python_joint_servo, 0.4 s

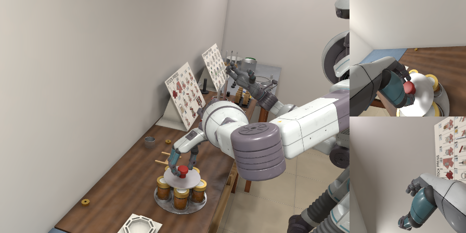R joints 0 5 21 128 129 -34 22, 497 -283 388, 24 66 71, 94 -35 1, 80, tips 21 7 153, 33 108 155, 9 108 155. L joints 93 57 -99 125 41 -99 124, 582 281 137, 0 1 -100, -61 -79 -1, 43, tips 21 -26 153, 34 -90 154, 9 -89 155. Torso joints 523. Base. Camera 307 1305 862, 27 -86 -43, -94 -33 7
right.servo_j([0.002, 0.090, 0.361, 2.239, 2.249, -0.587, 0.382])
right.gripper.move(0.080)
right.move_thumb(0.021, 0.007, 0.153)
right.move_index(0.033, 0.108, 0.155)
right.move_middle(0.009, 0.108, 0.155)
left.servo_j([1.627, 0.999, -1.728, 2.186, 0.718, -1.730, 2.158])
left.gripper.move(0.043)
left.move_thumb(0.021, -0.026, 0.153)
left.move_index(0.034, -0.090, 0.154)
left.move_middle(0.009, -0.089, 0.155)
torso.move(0.523)
base.move(0.000, 0.000, 0.000)

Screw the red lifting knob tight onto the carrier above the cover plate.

right.move_index(0.034, 0.108, 0.154)
right.move_middle(0.009, 0.109, 0.155)
left.servo_j([1.635, 1.019, -1.746, 2.199, 0.685, -1.674, 2.090])
left.gripper.move(0.021)
left.move_thumb(0.021, -0.032, 0.153)
left.move_index(0.034, -0.085, 0.154)
left.move_middle(0.009, -0.083, 0.155)
